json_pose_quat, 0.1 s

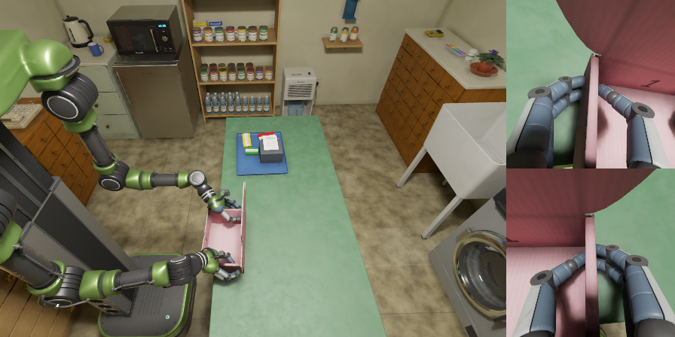R 563 -109 868, 75 -6 -66, 1 -99 10, 6, tips 0 -13 143, 12 11 145, -12 9 145. L 570 127 880, 77 -14 -62, -3 -98 19, 16, tips 0 17 143, 12 -15 145, -12 -18 145. Base. Camera 643 -489 1870, 0 67 -74, 100 -1 -1
{"right": {"position": [0.563, -0.109, 0.868], "rotation": [0.042, 0.911, 0.027, 0.410], "gripper": 0.006, "thumb": [0.000, -0.013, 0.143], "index": [0.012, 0.011, 0.145], "middle": [-0.012, 0.009, 0.145]}, "left": {"position": [0.570, 0.127, 0.880], "rotation": [0.091, 0.901, 0.029, 0.424], "gripper": 0.016, "thumb": [0.000, 0.017, 0.143], "index": [0.012, -0.015, 0.145], "middle": [-0.012, -0.018, 0.145]}, "base": [0.000, 0.000, 0.000]}

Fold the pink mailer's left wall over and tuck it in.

{"right": {"position": [0.564, -0.109, 0.858], "rotation": [0.046, 0.905, 0.024, 0.423], "gripper": 0.000, "thumb": [0.000, -0.009, 0.142], "index": [0.012, 0.006, 0.144], "middle": [-0.012, 0.006, 0.144]}, "left": {"position": [0.570, 0.130, 0.877], "rotation": [0.126, 0.898, 0.046, 0.419], "gripper": 0.001, "thumb": [0.000, 0.002, 0.137], "index": [0.012, -0.001, 0.140], "middle": [-0.012, -0.004, 0.140]}}
